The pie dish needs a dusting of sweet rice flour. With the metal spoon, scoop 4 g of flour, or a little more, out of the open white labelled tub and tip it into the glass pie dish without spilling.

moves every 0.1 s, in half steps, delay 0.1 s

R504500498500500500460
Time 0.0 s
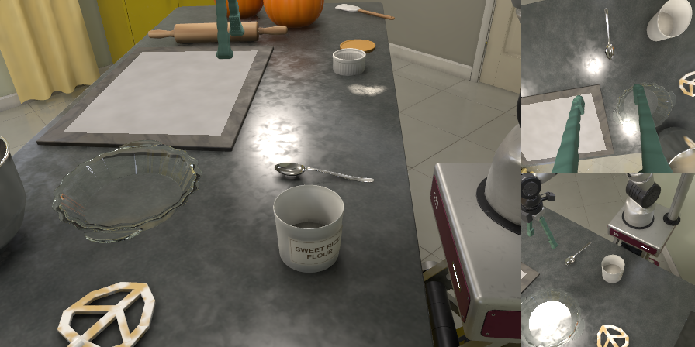C535 R481569446499600500486500401096e557477403

R514502496500500502460
R532508490500502504460
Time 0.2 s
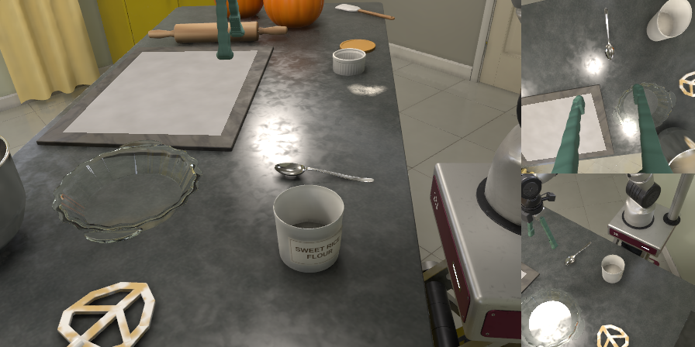C535 R481569446499600500486500401077e558476403

R558514481502504506460
R580520473502506510476
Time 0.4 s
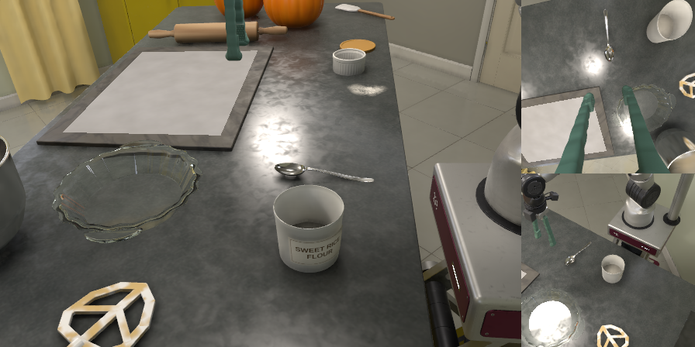C535 R487571444497600501485500401039e563474400

R592522469502506512500
R594522471502508512500
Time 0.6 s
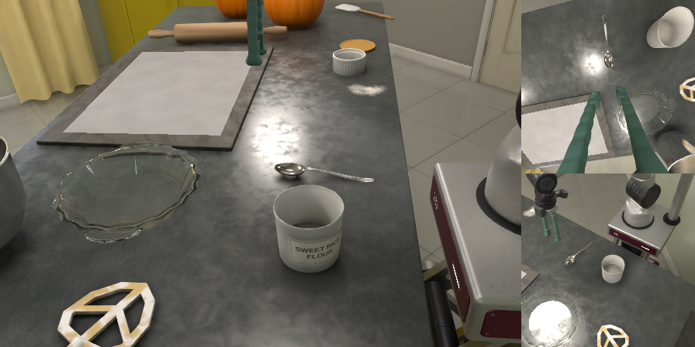C535 R494573441493600501483500401032e567472398

R588522471502508510500
R582522471500506510500
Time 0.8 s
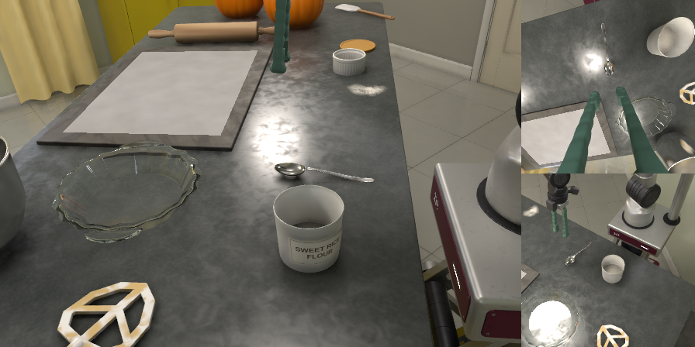C535 R505577438488599503479501402032e580468391

R580522473500506510500
R580522475502506510500
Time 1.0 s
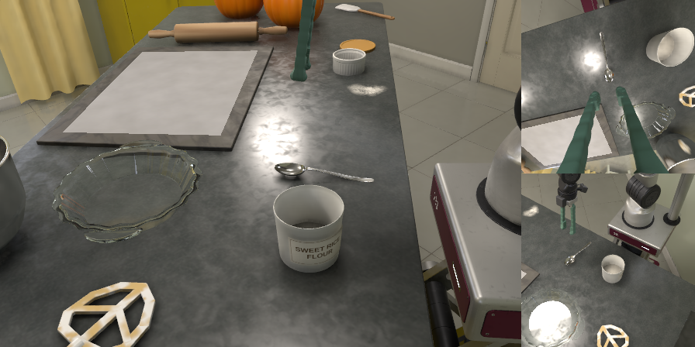C535 R512579435485599504478500403032e584468389

R570518477502506510500
R554512481502504508500
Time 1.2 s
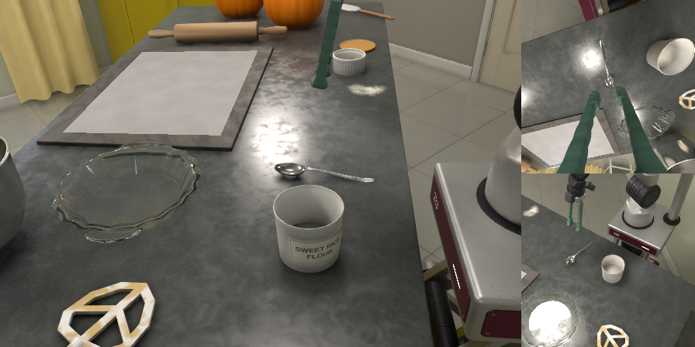C535 R519581433481598505475500403032e591467384

R534506490
R516502498
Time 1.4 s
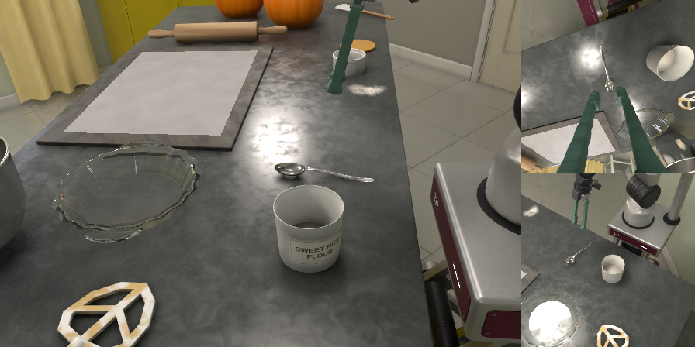C535 R525583431478597506474500403032e598467380

hold
hold
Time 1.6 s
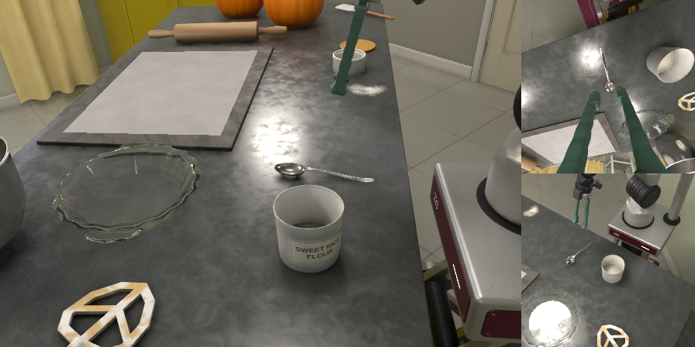C535 R525583431478597506474500403032e598467380

hold
hold
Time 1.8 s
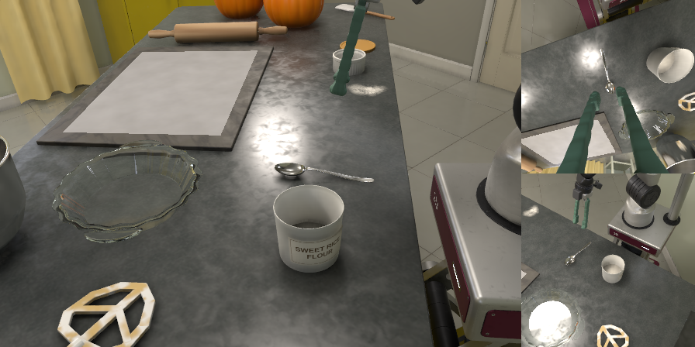C535 R525583431478597506474500403032e598467380

hold
R506496502
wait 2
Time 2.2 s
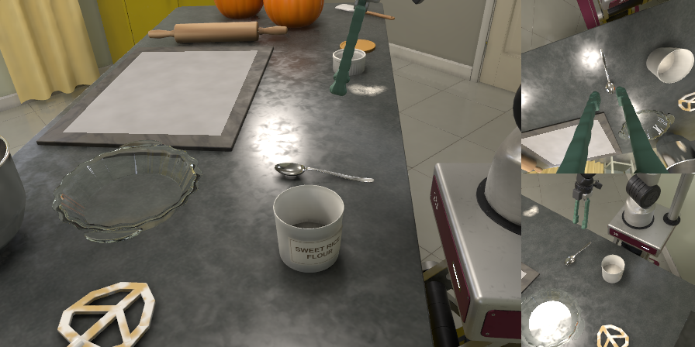C535 R525583431479597506474500403032e598467380

hold
R504500500
R504506500e466508522
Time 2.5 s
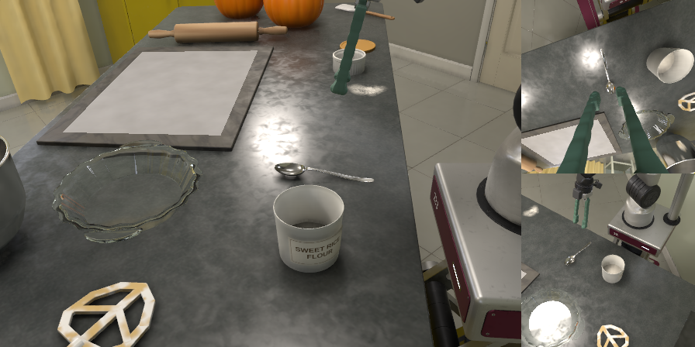C535 R525583431478597506474500403032e598467380

R504518502e466520522
R504532502e466534520
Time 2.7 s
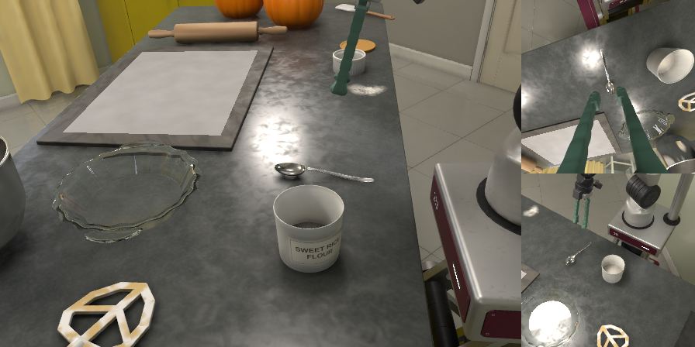C535 R525583431478597506474500403032e598467380

R504540502e466542520
R506550500e462546524
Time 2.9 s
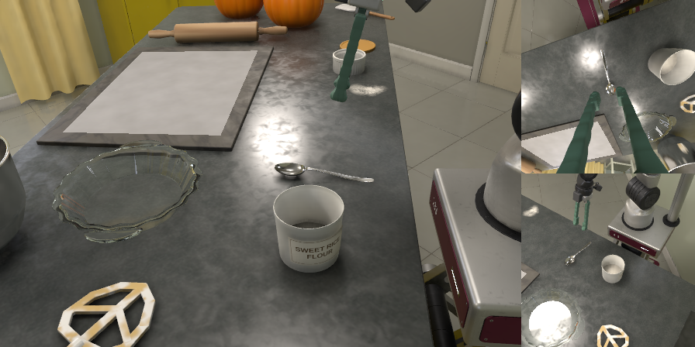C535 R525588431478597506474500403032e597473380

R504550500e462544524
R504546500e464542522
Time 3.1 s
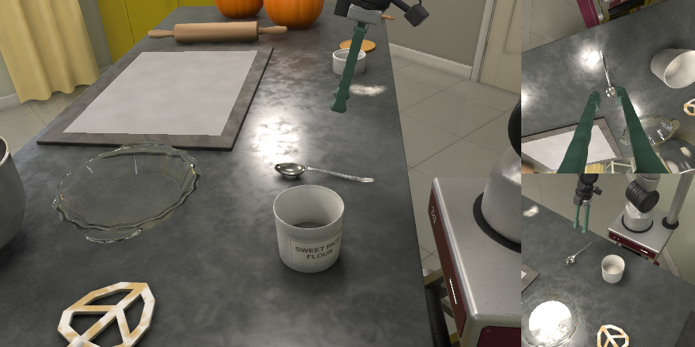C535 R525592431478597506474500403032e597475381

R504540500e466542520
R504538502e468542520
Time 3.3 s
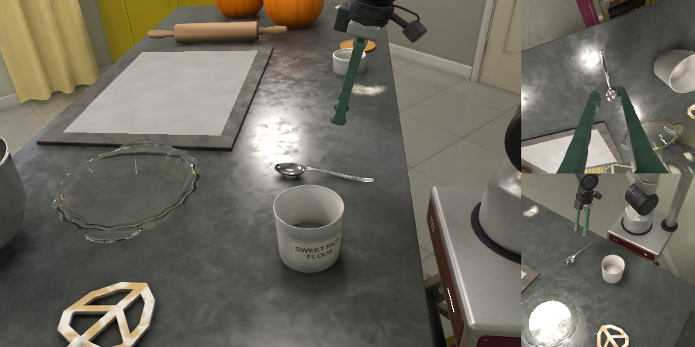C535 R525598431479597506474500403032e597480381

R504538502e468542520
R504538502e468542520
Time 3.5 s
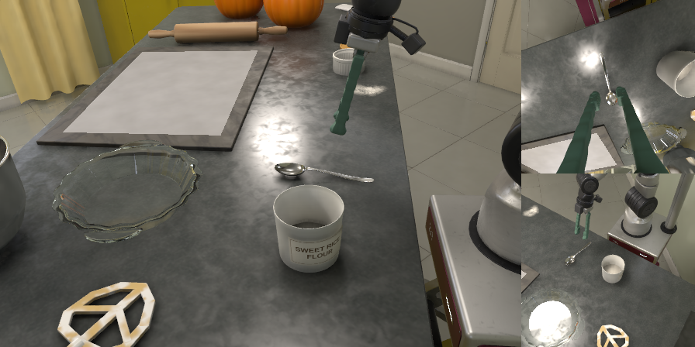C535 R526602431478597506474500403032e597485381

R504536502e470542520
R504540502e468542520
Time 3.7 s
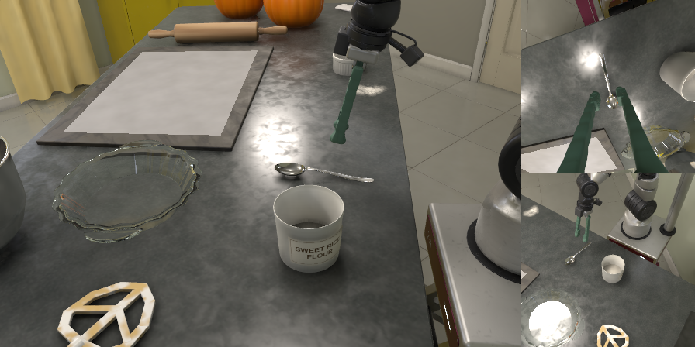C535 R525607431479597506474500403032e597489381

R504540500e468542520
R504540500e470542520
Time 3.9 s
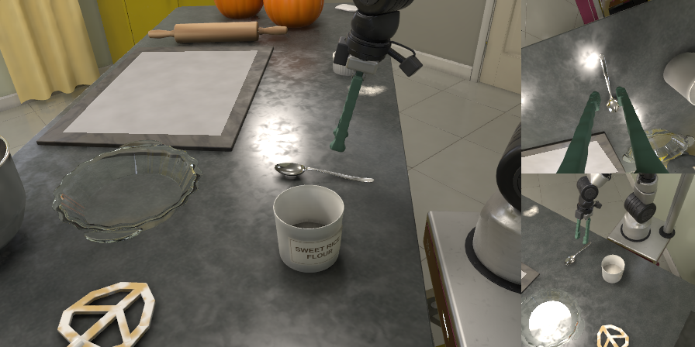C535 R526612431478597506474500403032e596496381

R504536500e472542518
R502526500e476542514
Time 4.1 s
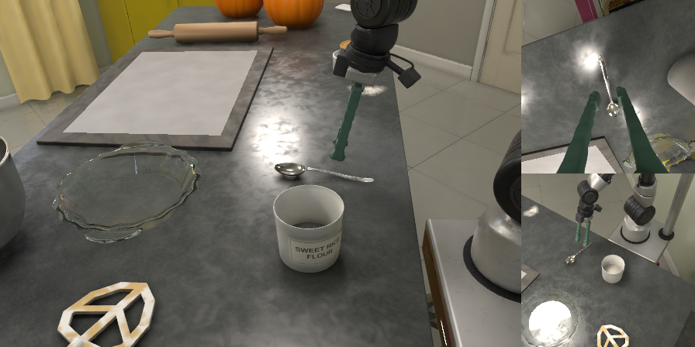C535 R526617431479597506474500403032e597501381

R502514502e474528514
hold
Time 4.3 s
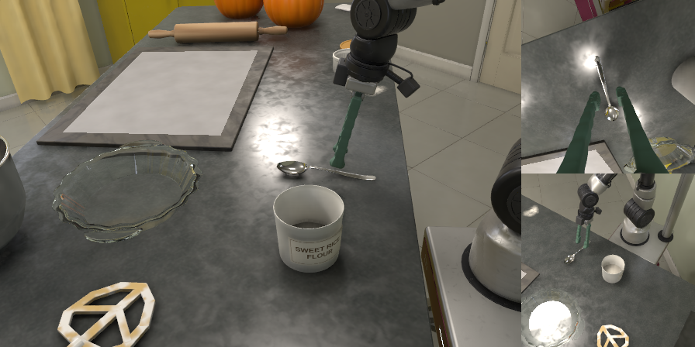C535 R525620431479597506474500403032e598504380

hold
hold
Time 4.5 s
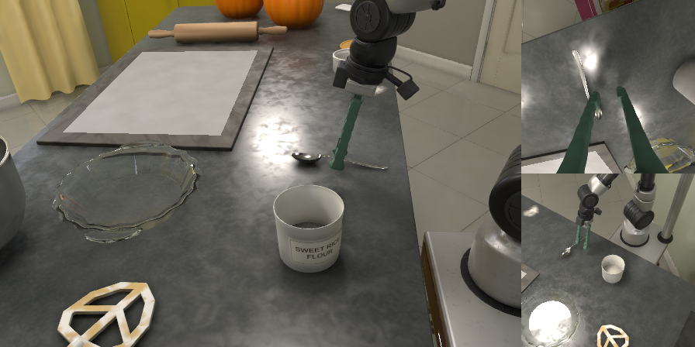C535 R525620431478597506474500403032e598504380

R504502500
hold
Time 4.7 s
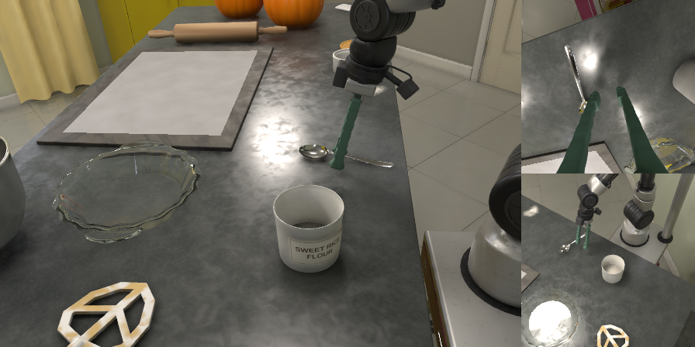C535 R525620431478597506474500403032e597504380

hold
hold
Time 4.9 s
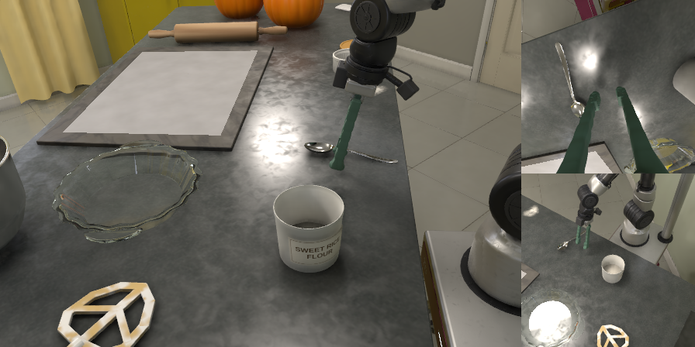C535 R526620431478597506474500403032e597504380

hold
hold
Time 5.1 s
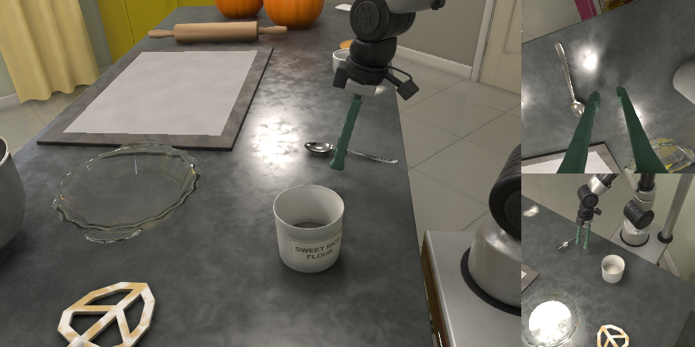C535 R525620431478597506474500403032e597504380

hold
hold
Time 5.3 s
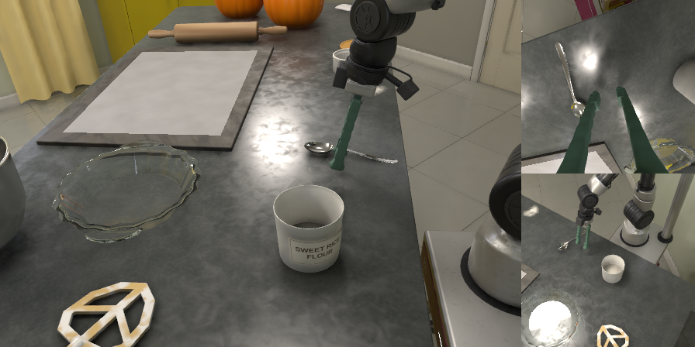C535 R525620431478597506474500403032e597504380

R518496518500504502500
R532496538500508502500
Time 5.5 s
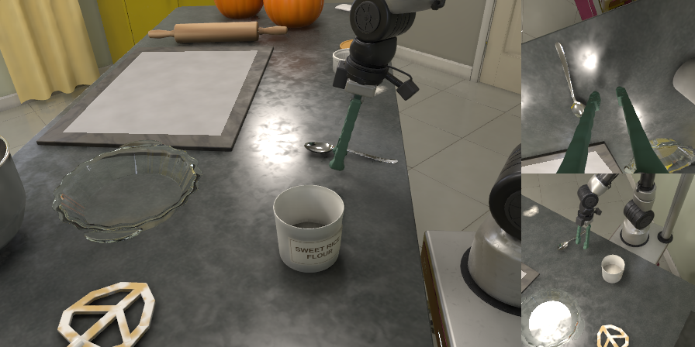C535 R526620431478597506474500403032e598504380

R549504557500510500500
R555514567500512500500
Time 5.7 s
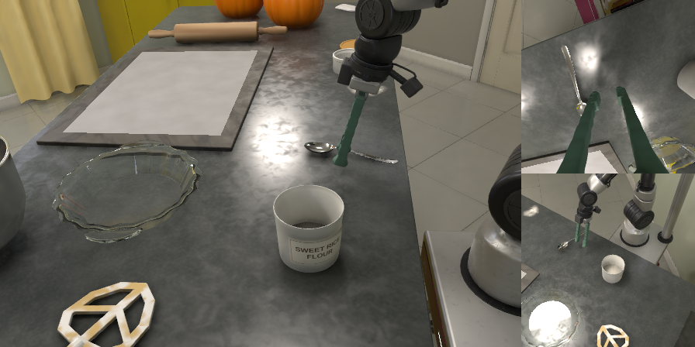C535 R528619434478597507472500404032e598504380

R547518559500510500500
R537518544500508500500
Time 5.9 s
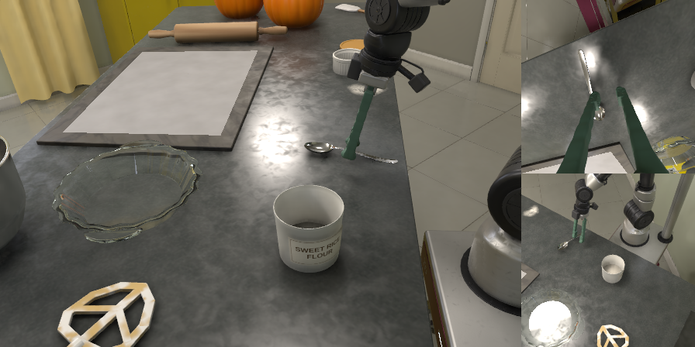C535 R534621441478597507468500405032e596504382

R522512522
hold
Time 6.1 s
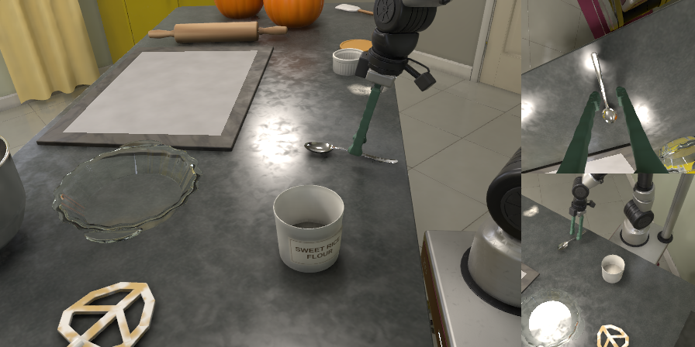C535 R538623446478597507465499406032e594504385

hold
hold
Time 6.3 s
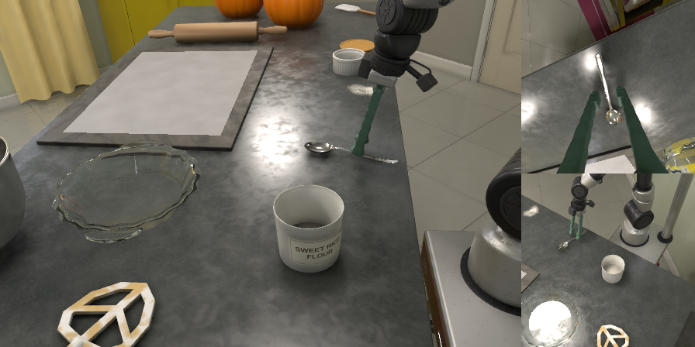C535 R538624447478597508464499407032e594504385

R502500502500500498495
R504502504
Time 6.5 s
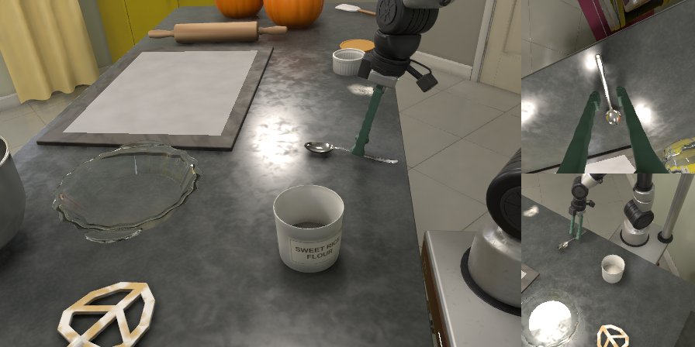C535 R538624447478597508464499407032e594504385

R506508504
R506510504500498500500
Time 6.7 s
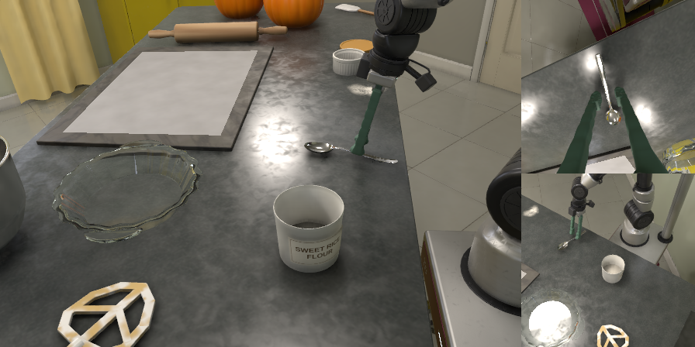C535 R538624447479597508464500407027e593504386

R506510504
R506510504
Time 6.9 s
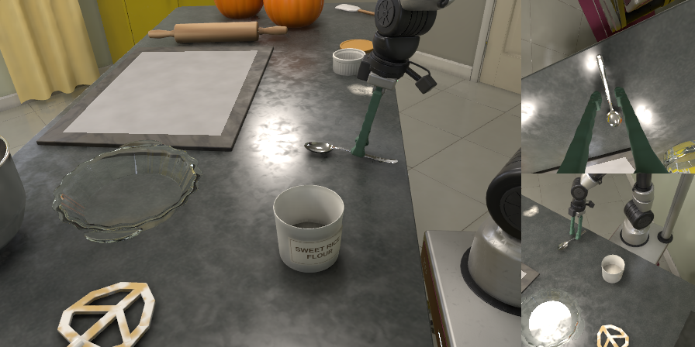C535 R539625448479597508465500406027e592504387

R506510504
R504510502
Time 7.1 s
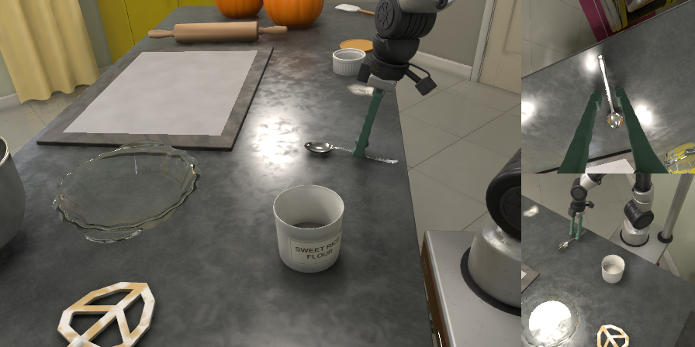C535 R539626448479597508465500406027e592504387

R504512500
R504512500
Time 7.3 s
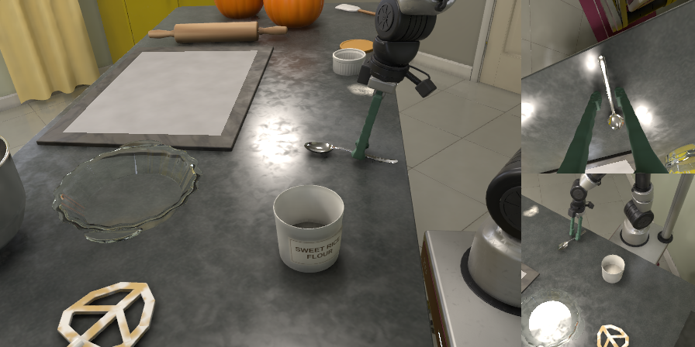C535 R539627448479597508465500406027e591504388

R504510500
R502510502
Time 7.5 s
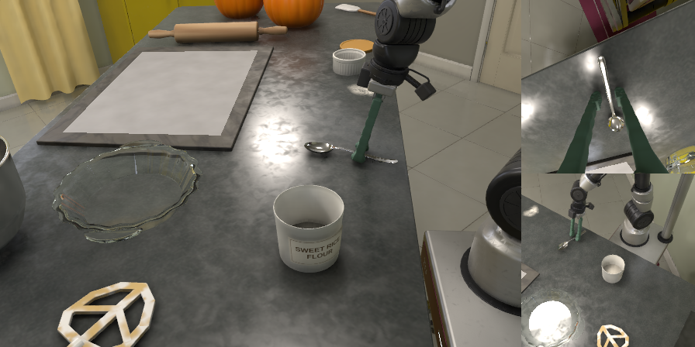C535 R539629448479597508465500406027e591504389

R502500500
hold
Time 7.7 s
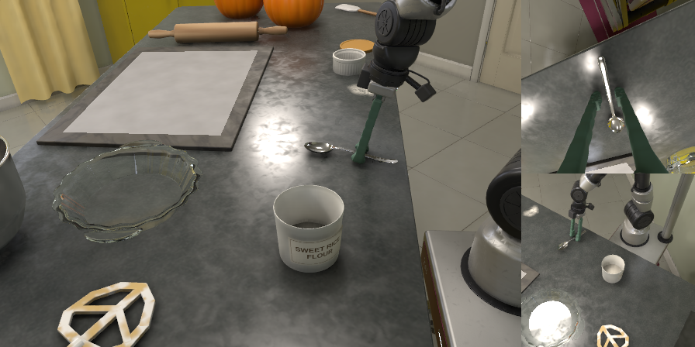C535 R539629448479597508465500406027e590504389

hold
hold
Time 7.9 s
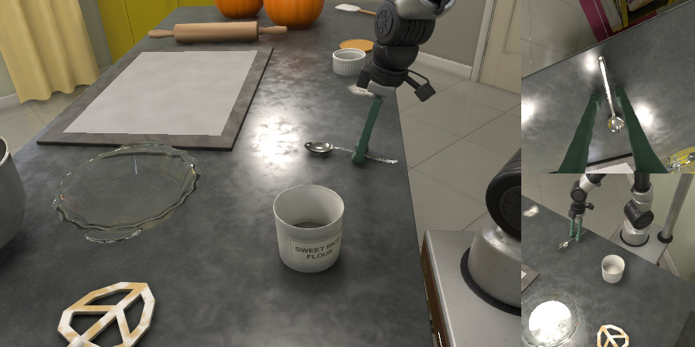C535 R539629448479597508465500406027e590505389

hold
hold
R504500502500500500473
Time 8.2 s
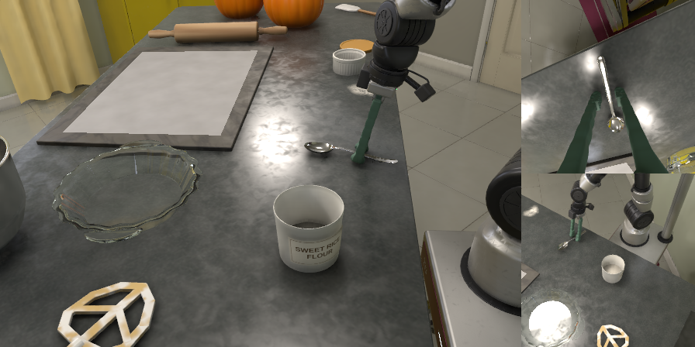C535 R539629448479597508465500406027e590505389

hold
hold
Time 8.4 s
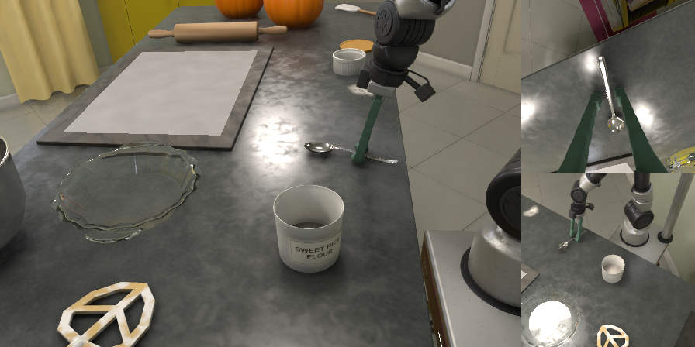C535 R539629448479597508465500406011e590505389

hold
hold
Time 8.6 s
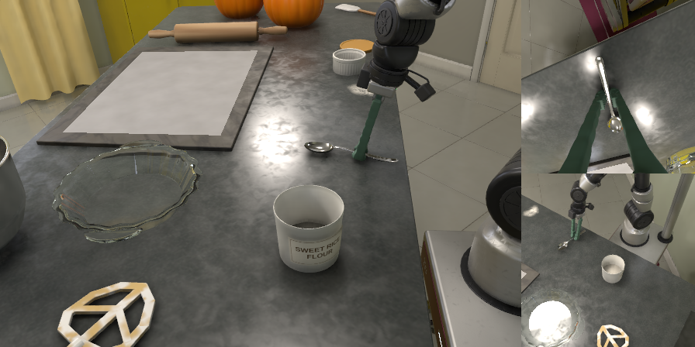C535 R539629448479597508465500406007e590505389

hold
hold
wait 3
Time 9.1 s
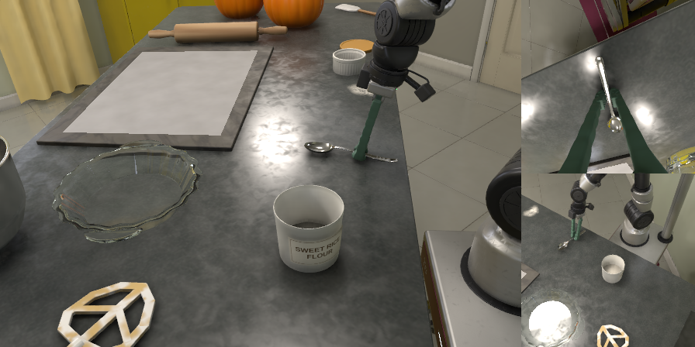C535 R539629448479597508465500406007e590505389

R502486500
R502470500
R504454500
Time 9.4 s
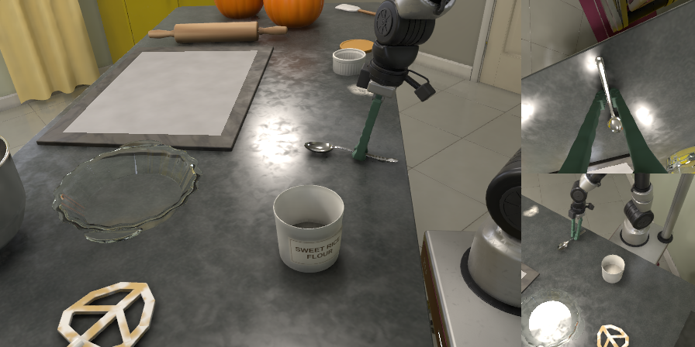C535 R539627448479597508465500406007e592504387

R504446502
R504450502
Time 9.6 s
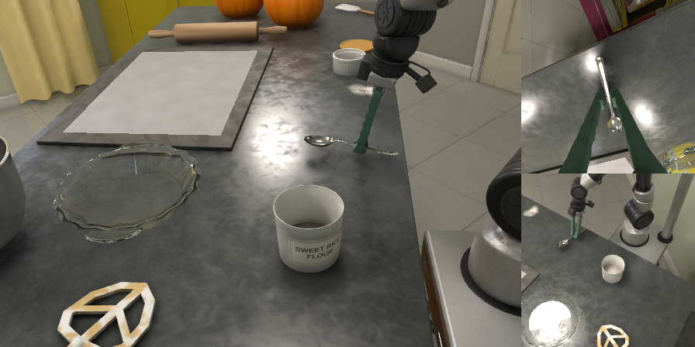C535 R539622448479597508465500406007e595504384

R504464502
R502482500
